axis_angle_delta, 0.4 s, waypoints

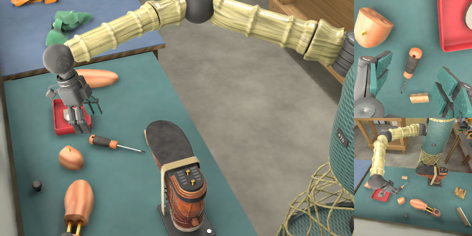R 913 -280 101, -23 12 -97, -45 -89 -1, 78. Camera 854 807 1078, -15 -72 -68, -98 21 0

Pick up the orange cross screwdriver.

position: -3.9 1.8 -5.3; rotation: -0.79 -0.08 -0.61 0.1; gripper: 6.0
